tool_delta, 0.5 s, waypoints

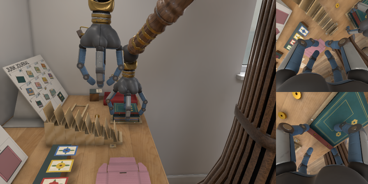R -33 379 860, -1 100 2, 99 0 12, 117, tips 0 -69 179, 67 0 179, 0 68 179, -66 0 179. L -115 165 624, 0 100 0, -12 0 99, 36, tips 0 28 178, 27 0 179, 0 -28 178, -28 0 179. Base. Camera 434, 2 30 95, 100 -6 0

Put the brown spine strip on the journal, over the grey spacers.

R499500501501502500503t500498500i503500500m500501500r497500500 L500500500500500500501t500500500i500500500m500500500r500500500 B500500500
